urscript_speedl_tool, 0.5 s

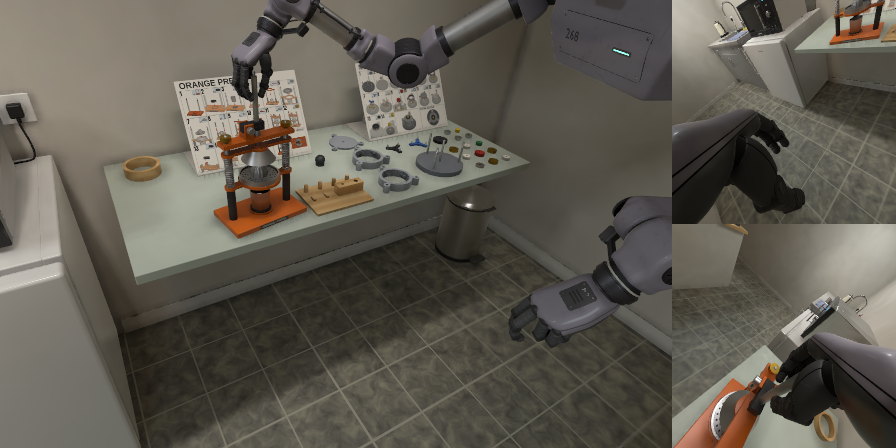R -176 346 1006, 0 100 2, -74 1 -67, 18, tips 15 30 124, 22 63 125, 5 63 125, -11 40 66, -27 38 59. L 376 531 469, 11 98 18, 99 -12 8, 59, tips 15 -9 124, 24 -84 125, 5 -84 126, -11 -40 66, -27 -37 60. Base. Camera 1479, 3 58 81, 100 -6 0

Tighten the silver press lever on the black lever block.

speedl(in_tool([0.001, -0.001, 0.000, -0.01, -0.02, -0.94]), a=5) # right
rq_move(208) # right
set_thumb([0.000, 0.000, 0.000]) # right
set_index([0.000, 0.000, 0.000]) # right
set_middle([0.000, 0.000, 0.000]) # right
set_ring([0.000, 0.000, 0.000]) # right
set_little([0.000, 0.000, 0.000]) # right
speedl(in_tool([0.000, 0.000, 0.000, 0.00, 0.00, 0.00]), a=5) # left
rq_move(97) # left
set_thumb([0.000, 0.000, 0.000]) # left
set_index([0.000, 0.000, 0.000]) # left
set_middle([0.000, 0.000, 0.000]) # left
set_ring([0.000, 0.000, 0.000]) # left
set_little([0.000, 0.000, 0.000]) # left
set_base([0.000, 0.000, 0.000])
